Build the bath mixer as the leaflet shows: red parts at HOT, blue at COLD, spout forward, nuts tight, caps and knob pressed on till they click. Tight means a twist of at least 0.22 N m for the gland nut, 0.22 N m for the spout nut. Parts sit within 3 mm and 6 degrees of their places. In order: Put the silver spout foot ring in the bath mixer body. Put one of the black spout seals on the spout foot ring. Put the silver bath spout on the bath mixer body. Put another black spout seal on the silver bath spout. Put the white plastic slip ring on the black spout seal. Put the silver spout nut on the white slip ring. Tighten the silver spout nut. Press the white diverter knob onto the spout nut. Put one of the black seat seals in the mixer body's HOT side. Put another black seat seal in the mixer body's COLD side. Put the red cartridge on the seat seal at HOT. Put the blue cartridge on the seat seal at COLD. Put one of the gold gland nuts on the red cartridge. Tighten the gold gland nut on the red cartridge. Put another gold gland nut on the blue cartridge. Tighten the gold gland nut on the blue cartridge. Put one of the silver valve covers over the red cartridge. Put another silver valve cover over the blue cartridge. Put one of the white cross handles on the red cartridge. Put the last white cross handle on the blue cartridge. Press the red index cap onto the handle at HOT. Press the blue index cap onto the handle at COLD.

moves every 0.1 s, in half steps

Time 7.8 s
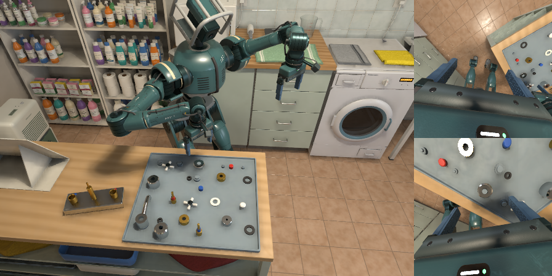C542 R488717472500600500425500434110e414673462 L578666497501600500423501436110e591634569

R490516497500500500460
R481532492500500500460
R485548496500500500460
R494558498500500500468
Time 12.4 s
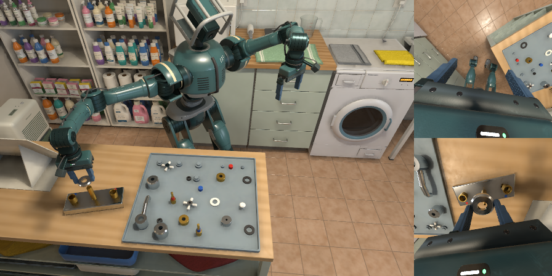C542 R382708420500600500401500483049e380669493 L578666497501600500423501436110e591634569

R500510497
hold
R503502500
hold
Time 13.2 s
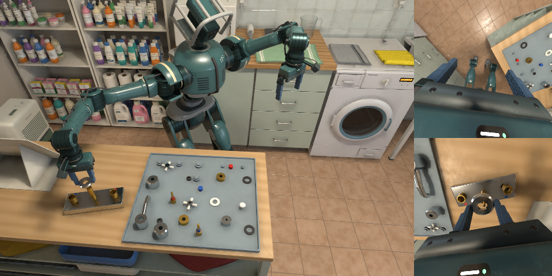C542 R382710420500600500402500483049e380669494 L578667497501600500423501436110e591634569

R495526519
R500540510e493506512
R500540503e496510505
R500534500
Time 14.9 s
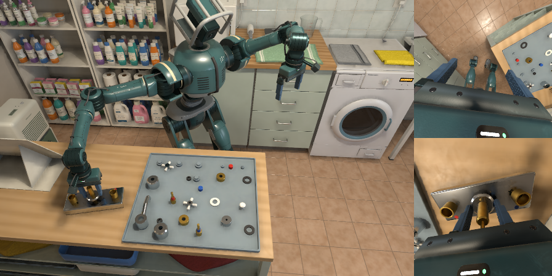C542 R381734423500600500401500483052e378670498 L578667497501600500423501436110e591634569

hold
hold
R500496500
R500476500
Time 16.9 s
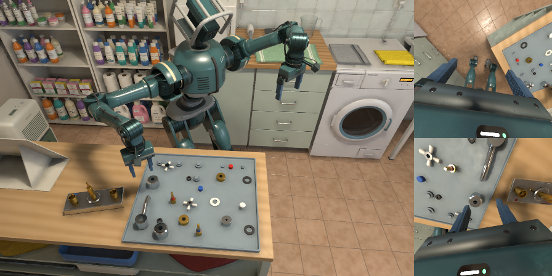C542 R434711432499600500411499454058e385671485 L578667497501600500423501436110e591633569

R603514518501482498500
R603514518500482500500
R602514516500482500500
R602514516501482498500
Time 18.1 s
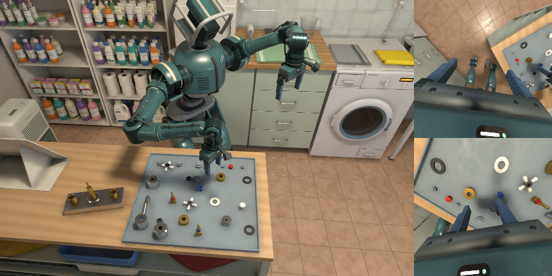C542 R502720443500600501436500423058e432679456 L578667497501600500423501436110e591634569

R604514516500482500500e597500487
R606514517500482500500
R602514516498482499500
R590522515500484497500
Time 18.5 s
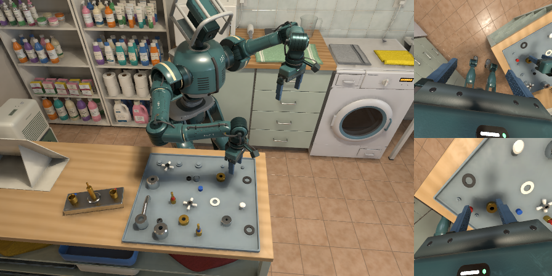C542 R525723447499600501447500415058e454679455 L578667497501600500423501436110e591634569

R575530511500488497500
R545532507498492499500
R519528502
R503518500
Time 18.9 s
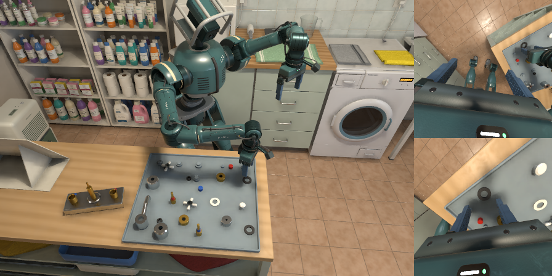C542 R539730450500600500454500411058e464682456 L578667497501600500423501436110e591634569

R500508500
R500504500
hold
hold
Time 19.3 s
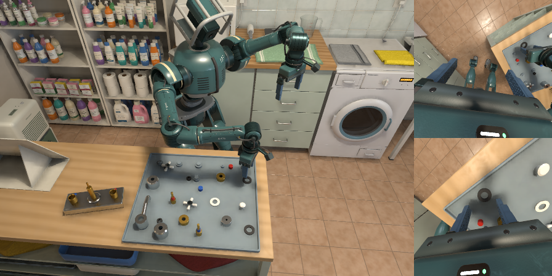C542 R539731450500600500454500411058e464683456 L578667497501600500423501436110e591634569

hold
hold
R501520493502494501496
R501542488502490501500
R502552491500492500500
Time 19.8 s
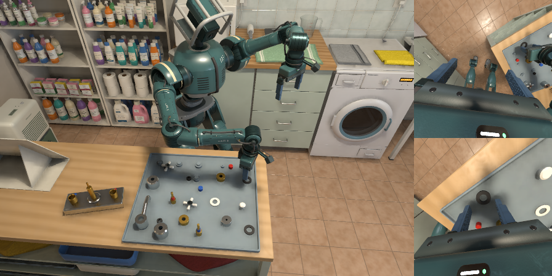C542 R539736448499600500457500410054e465685457 L578667497501600500423501436110e591634569

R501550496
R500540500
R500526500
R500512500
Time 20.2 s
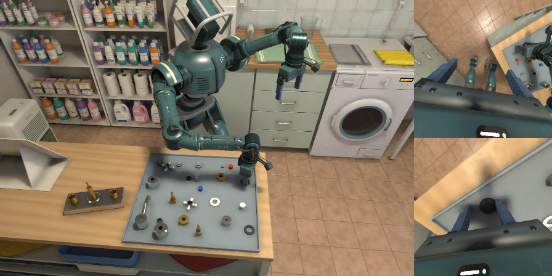C542 R539744448500600500459500409054e465688458 L578666497501600500423501436110e591634569

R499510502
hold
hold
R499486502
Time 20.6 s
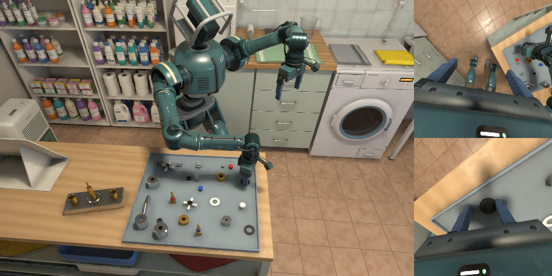C542 R539744448499600499459499409054e465688458 L578667497501600500423501436110e591634569

R499458502e498478496
R501428498e499464494
R500422500e499460494
R500454500
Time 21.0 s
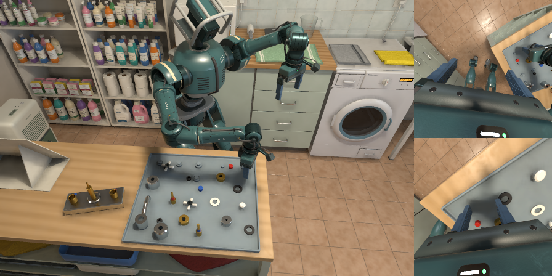C542 R539730448500600500458500409054e465682456 L578667497501600500423501436110e591634569

R500494500
R500510500
R500508500500502500500
R500504500
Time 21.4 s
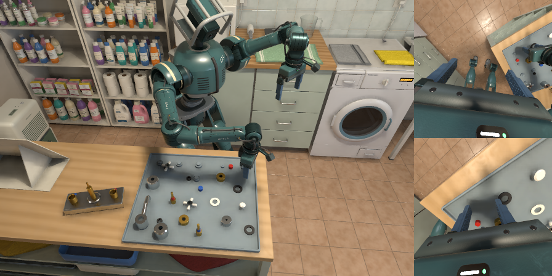C542 R539731448500600500458500409054e465682456 L578666497501600500423501436110e591634569

R500504500
hold
hold
hold
R487492487500512500500
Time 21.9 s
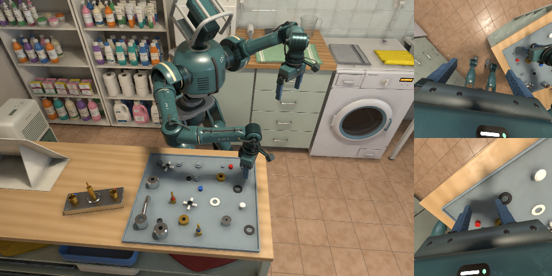C542 R539731448500600500458500409054e465682456 L578666497501600500423501436110e591634569

R474484472500526500500
R464480462500532500500
R462482460500534500500
R466490466500534500500
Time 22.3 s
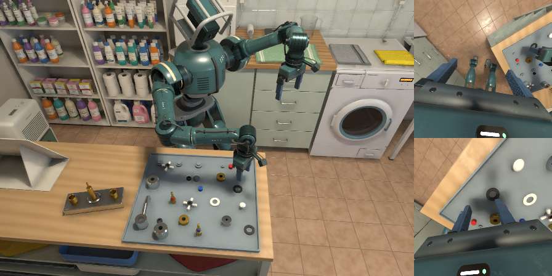C542 R532728440500600500439500421054e459681455 L578666497501600500423501436110e591634569

R473502473500530500500
R482516484500518500500
R492522491
R498516496500502500500
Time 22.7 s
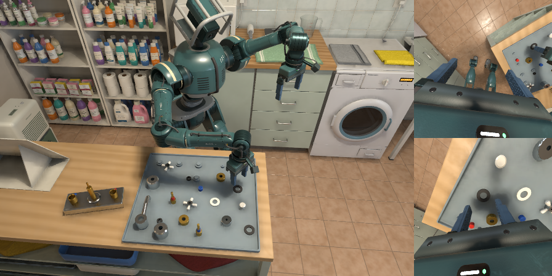C542 R528729437500600500428500431054e455682455 L578667497501600500423501436110e591634569

R500508500
R500504500
hold
R500502500
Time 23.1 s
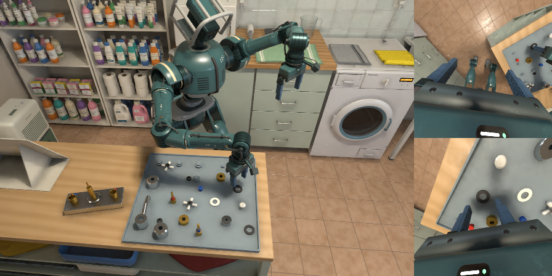C542 R528731436500600500427500431054e455682455 L578666497501600500423501436110e591634569

hold
hold
hold
R500522500
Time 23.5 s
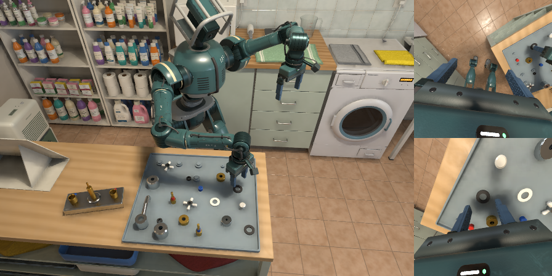C542 R528732436500600500428500431054e455683455 L578666497501600500423501436110e591634569

R501544498
R500554500
R500552500
R500538500
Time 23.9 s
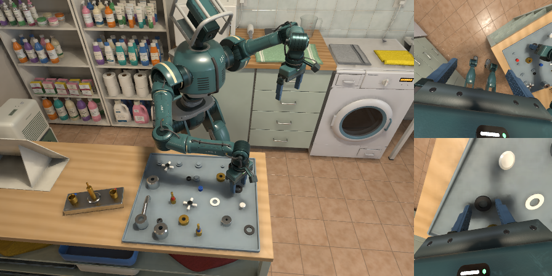C542 R528743436500600500428500431054e455687456 L578667497501600500423501436110e591634569

R500526500
hold
R500504500
Re501492498
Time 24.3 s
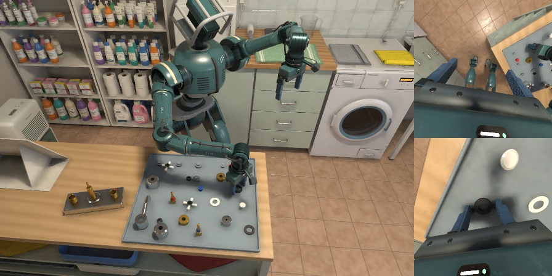C542 R528745436500600500428500431055e456689456 L578666497501600500423501436110e591634569

hold
hold
R500502500500500500470
hold
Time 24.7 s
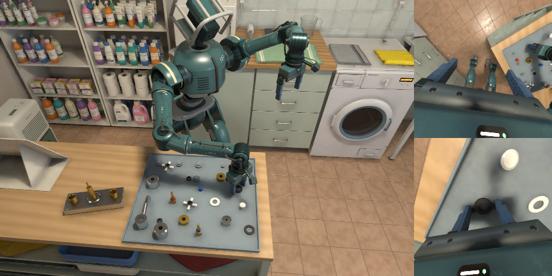C542 R528745436500600500428500431049e456688456 L578667497501600500423501436110e591634569

hold
hold
hold
hold
R500498500
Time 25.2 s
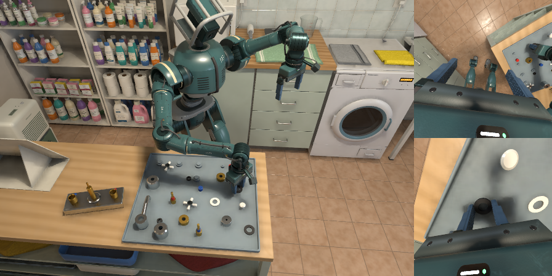C542 R528745436500600500428500431038e456688456 L578666497501600500423501436110e591634569

R496480499
R487458497
R457450497500504500500
R425454495502510501500
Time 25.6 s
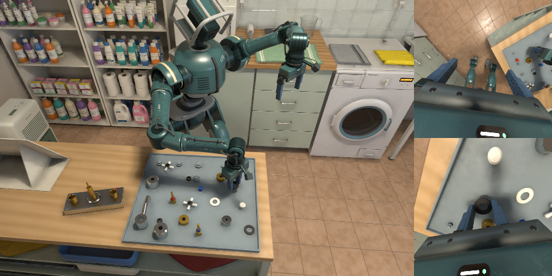C542 R524738436500600500427500432038e451685455 L578667497501600500423501436110e591634569

R405464491502512501500
R398472491500512500500
R395478491500514500500
R395476491502514501500
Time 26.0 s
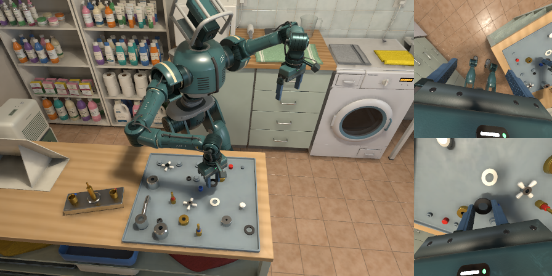C542 R502731433501600499420500439038e430682457 L578667497501600500423501436110e591634569

R398478491502512501500
R398478491502512501500
R398478491502512501500
R398476491500512500500
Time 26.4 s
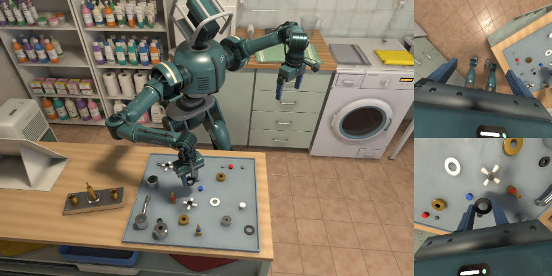C542 R476725431500600500414500448038e411679463 L578667497501600500423501436110e591634569

R398476491500512500500
R395476491502514501500
R396476490502514501500
R398478491499512502500
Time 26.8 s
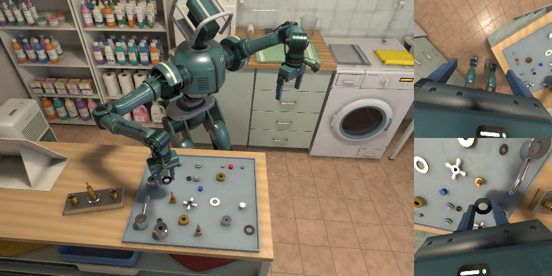C542 R454720429500600500410500457038e396674473 L578667497501600500423501436110e591634569

R398476491499512502500
R396476490500512500500
R396478490500512500500
R398478491502512501500e467492542
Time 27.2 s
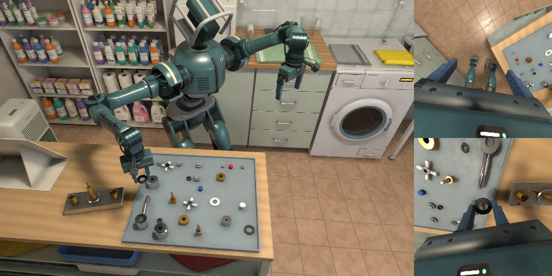C542 R434716427500600500407500464038e386670485 L578667497501600500423501436110e591634569

R398476491502514501500e473498537
R398476491499514502500
R398476491499512502500
R396476490500512500500
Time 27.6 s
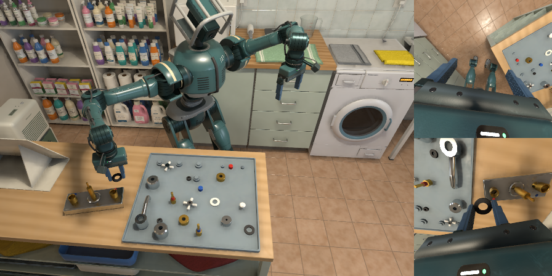C542 R408710424500600500403500475038e381669492 L578666497501600500423501436110e591634569

R396478490500512500500
R398480491499514502500
R405486491499512502500
R418498491500510503500
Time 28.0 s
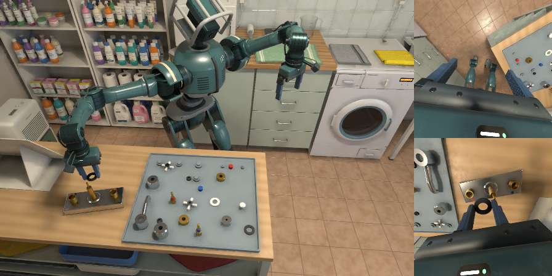C542 R386706422501600500401501484038e379668495 L578666497501600500423501436110e591634569

R449512493
R481522498499502502500
R496518499
R500510500
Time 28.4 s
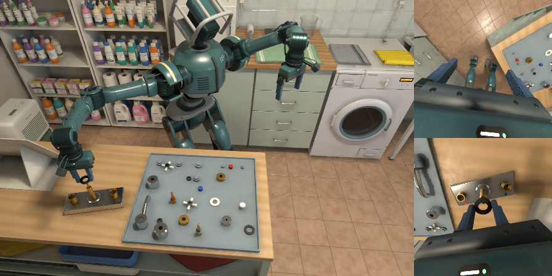C542 R382710422500600500401500486038e379668496 L578666497501600500423501436110e591634569

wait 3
R500500500
hold
hold
R500518500
R499536502
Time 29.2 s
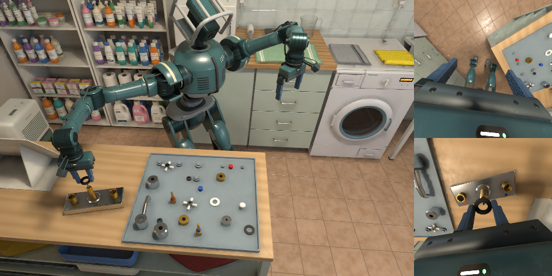C542 R382710422500600500401500486038e379668496 L578667497501600500423501436110e591634569

R497544500
R497542500e498506503
R500532500501500498500e500506500
R500522500e500504500
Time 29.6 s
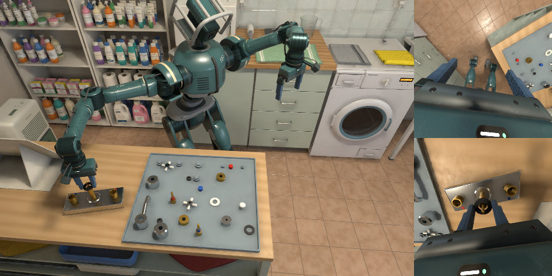C542 R381720422500600500401500486038e378669497 L578667497501600500423501436110e591634569

R500526500e500502500
R500536500e499506502
R500546500e500504500
R500548500
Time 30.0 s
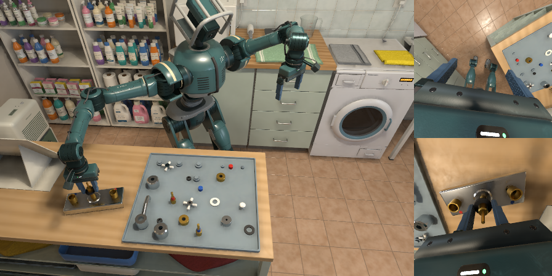C542 R381728422500600501401500486038e378670497 L578666497501600500423501436110e591634569

R500540500
R500526500
R500512500
hold
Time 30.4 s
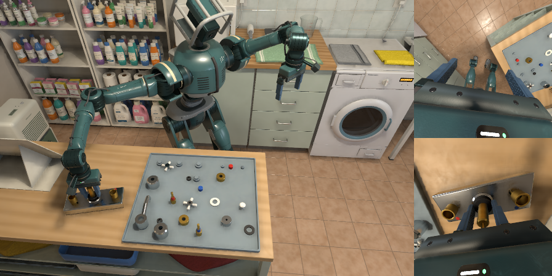C542 R381734422500600501401500486038e379670496 L578667497501600500423501436110e591634569

hold
R500500500500500500520
hold
hold
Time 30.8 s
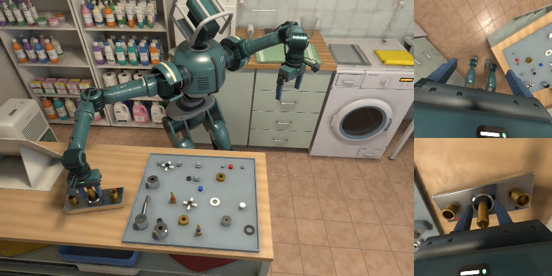C542 R381734422500600500401500485048e379670496 L578667497501600500423501436110e591634569

hold
hold
hold
R500496500
R500476500
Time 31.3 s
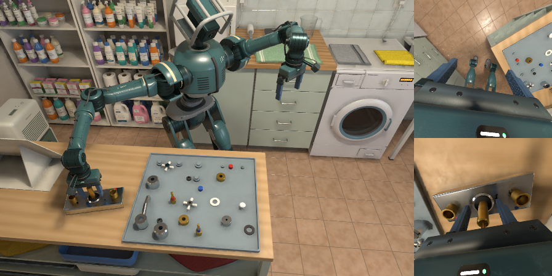C542 R381733422500600501401500485058e379670496 L578667497501600500423501436110e591634569

R500454500
R500428500
R500408500
R501400498
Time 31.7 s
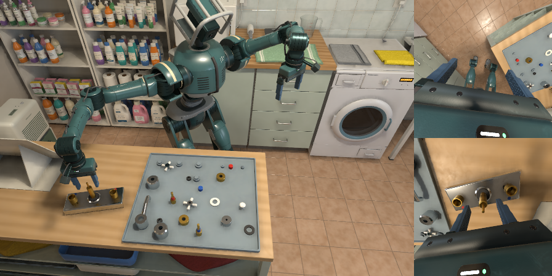C542 R381716422500600500401500486058e378669497 L578667497501600500423501436110e591634569

R507408495500502500500
R536446480500508500500
R567490466502512501500
R585518457502512501500
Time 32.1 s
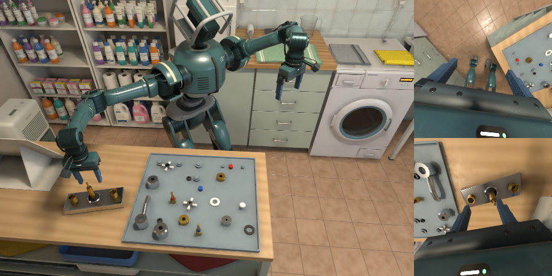C542 R391708417500600501400500492058e382669491 L578667497501600500423501436110e591634569

R589530455500512500500
R589532455500510500500
R587532457500510500500
R586534456500512500500
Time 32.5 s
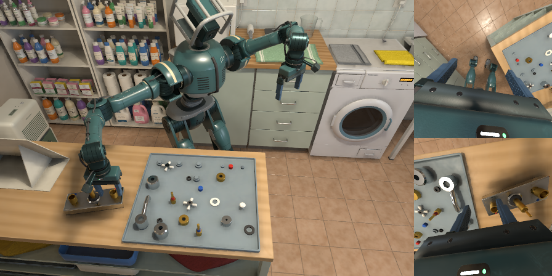C542 R411715407500600501400500501058e390672480 L578667497501600500423501436110e591633569

R586532456500512500500
R587532457498512499500
R586534456497512500500
R572540463499510502500
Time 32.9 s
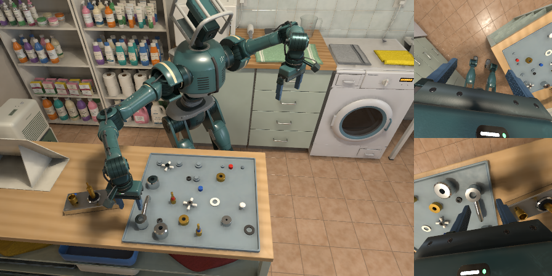C542 R427721399500600500400500509058e402676469 L578666497501600500423501436110e591633569

R554542474500508500500e539506472
R530536485e522502484
R509524495498502499500e505504497
R500514500e499508502
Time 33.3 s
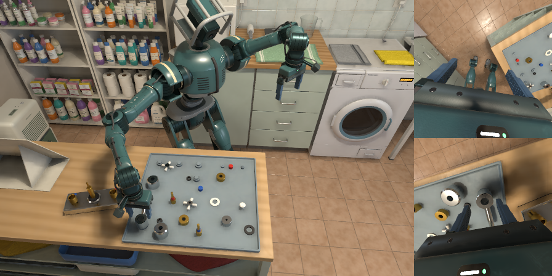C542 R435729395500600500401500513058e408677465 L578666497501600500423501436110e591634569

R500506500e498504503
hold
R500502500
hold
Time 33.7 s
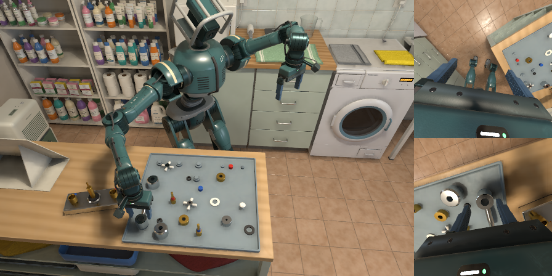C542 R435730395500600500401500513058e408678465 L578667497501600500423501436110e591633569

hold
hold
R496518502500498500500
R495538503500496500500
R495546503
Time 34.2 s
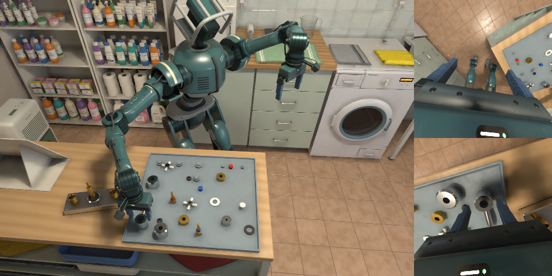C542 R434734396500600500401500511058e407679466 L578667497501600500423501436110e591633569

R499544502
R499534502
R500522500
R500510500
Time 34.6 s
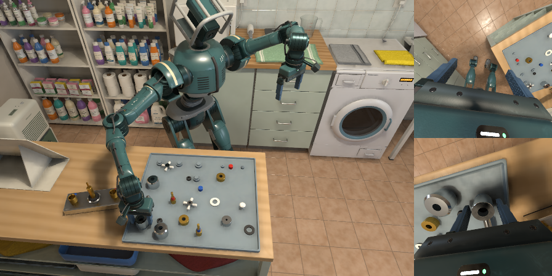C542 R434741396500600500401500511058e407681466 L578667497501600500423501436110e591633569

R500504500
hold
hold
R500500500500500500470
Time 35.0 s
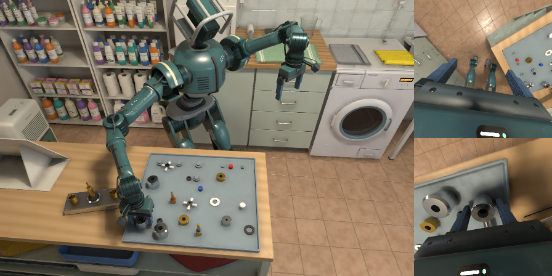C542 R434742396500600500401500511058e407681466 L578667497501600500423501436110e591633569

hold
hold
hold
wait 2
R500496500
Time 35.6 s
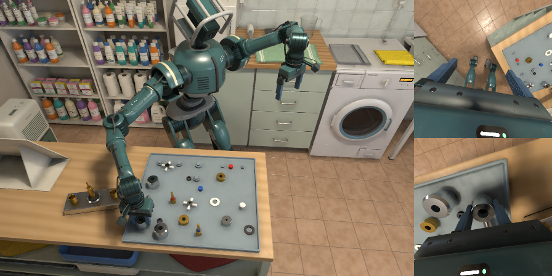C542 R434742396500600500401500511044e407681466 L578667497501600500423501436110e591633569

R500476500
R500452500
R496426502
R488410506500498500500
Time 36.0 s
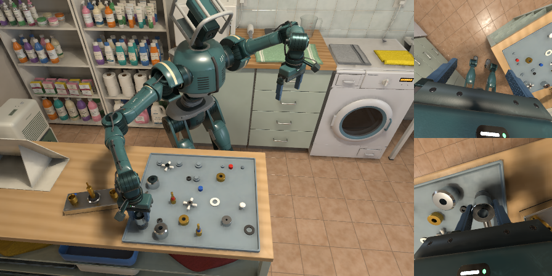C542 R434735396500600500401500511044e406679466 L578667497501600500423501436110e591633569

R466416517500494500500
R444428530500490500500
R429436536500490500500
R425440538502490501500
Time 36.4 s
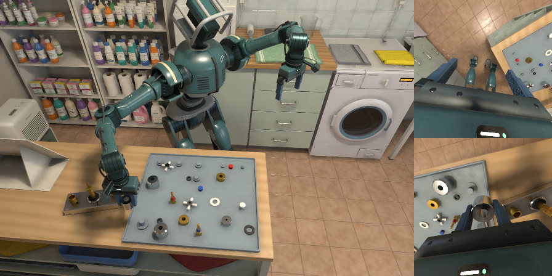C542 R423716401500600499400500505044e398674472 L578666497501600500423501436110e591633569

R424448539502488501500
R421456542500488500500
R416468546501488498500
R411478545503488500500e460494545
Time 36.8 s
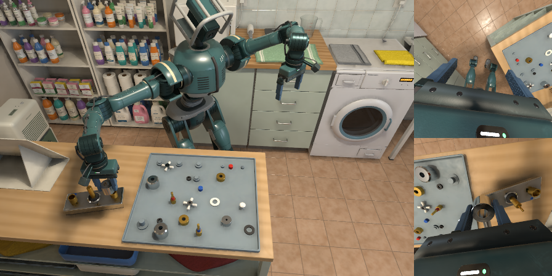C542 R405706410500600499400500496044e388670482 L578667497501600500423501436110e591633569

R411484545502490501500e464500546
R414486544500490500500
R424496539500492500500
R437510532502494501500
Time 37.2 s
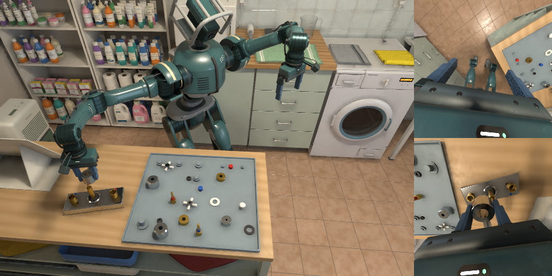C542 R386704420500600500401500488044e381670492 L578666497501600500423501436110e591634569

R465518518502496501500
R489520507
R499514502
hold
